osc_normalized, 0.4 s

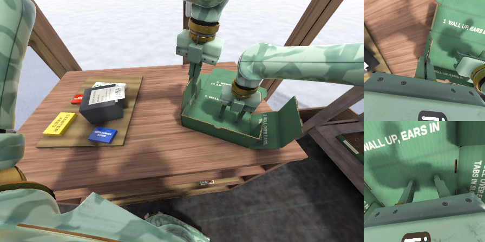R 573 -33 15, 0 0 -100, 0 -100 0, 49. L 569 120 143, -1 9 -100, -1 -100 -9, 2. Base. Camera 236 27 372, 56 22 -79, 37 -93 0

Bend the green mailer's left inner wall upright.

[0.000, 0.000, 0.000, 0.000, 0.000, 0.000, 0.10, 0.000, 0.000, 0.000, 0.008, -0.001, 0.003, 0.27, 0.000, 0.000, 0.000]
